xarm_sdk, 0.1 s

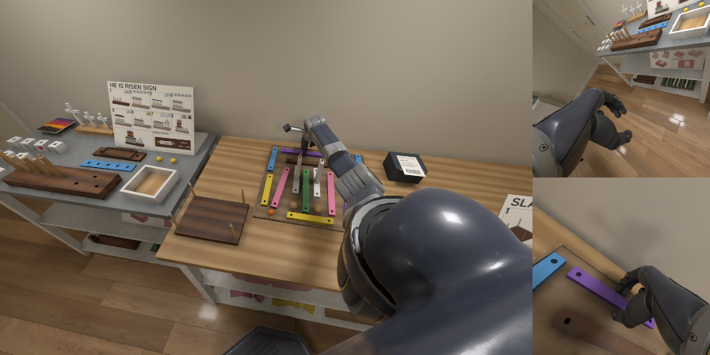R 609 -613 27, 0 0 -100, 71 -70 0, 32, tips 15 24 124, 24 70 126, 6 70 125, -10 40 66, -21 39 60. L 386 409 221, 0 0 -100, -99 -17 0, 32, tips 15 -23 124, 23 -70 125, 7 -70 125, -10 -40 66, -22 -39 59. Base. Head -34 46. Camera 100 -46 619, 57 -39 -72, -56 -83 0
right.set_servo_cartesian([608.8, -613.1, 26.9, -179.9, 0.1, 45.4])
right.set_gripper_position(281)
right.move_thumb(14.8, 23.5, 123.9)
right.move_index(24.0, 70.5, 125.7)
right.move_middle(6.4, 70.1, 125.3)
right.move_ring(-10.1, 40.3, 65.9)
right.move_little(-20.9, 38.8, 59.6)
left.set_servo_cartesian([385.7, 409.5, 221.1, -179.9, 0.0, -80.1])
left.set_gripper_position(280)
left.move_thumb(15.1, -23.5, 124.5)
left.move_index(23.3, -69.8, 125.0)
left.move_middle(6.5, -70.4, 125.1)
left.move_ring(-9.8, -40.2, 65.8)
left.move_little(-21.7, -39.1, 59.2)
base.move(0.0, 0.0, 0.0)
head.move(-34.4, 46.1)

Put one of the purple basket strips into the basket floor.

right.set_servo_cartesian([609.0, -613.0, 21.0, -180.0, 0.1, 45.3])
right.set_gripper_position(286)
right.move_thumb(14.8, 23.1, 124.4)
right.move_index(23.8, 70.8, 125.5)
right.move_middle(6.3, 69.6, 125.6)
right.move_ring(-10.1, 40.3, 66.1)
right.move_little(-20.6, 38.9, 59.6)
left.set_servo_cartesian([385.5, 409.6, 221.1, -179.9, 0.0, -80.1])
left.set_gripper_position(285)
left.move_thumb(15.2, -23.2, 124.3)
left.move_index(23.3, -69.9, 125.0)
left.move_middle(6.5, -70.7, 125.2)
left.move_ring(-9.9, -40.1, 65.8)
left.move_little(-21.0, -38.9, 58.4)
base.move(0.0, 0.1, 0.0)
